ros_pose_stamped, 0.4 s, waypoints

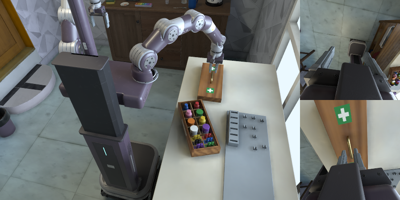R 439 -518 106, 0 0 -100, 1 -100 0, 24. L 493 244 338, 0 0 -100, 0 -100 0, 94. Base. Camera -760 -489 1045, 66 23 -72, 26 -96 -7
right_pose: {position: {x: 0.4389, y: -0.5184, z: 0.1063}, orientation: {x: -1.000, y: -0.003, z: 0.000, w: 0.002}}
right_gripper: {position: 0.0239}
left_pose: {position: {x: 0.4926, y: 0.2437, z: 0.3376}, orientation: {x: -1.000, y: 0.000, z: 0.001, w: 0.000}}
left_gripper: {position: 0.0940}
base: {forward: 0.0000, left: 0.0000, turn_left: 0.000}

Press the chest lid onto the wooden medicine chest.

right_pose: {position: {x: 0.4333, y: -0.5183, z: 0.0614}, orientation: {x: -1.000, y: -0.010, z: 0.001, w: 0.004}}
right_gripper: {position: 0.0366}
left_pose: {position: {x: 0.4926, y: 0.2436, z: 0.3376}, orientation: {x: -1.000, y: 0.000, z: 0.001, w: 0.000}}
base: {forward: -0.0002, left: -0.0001, turn_left: 0.000}
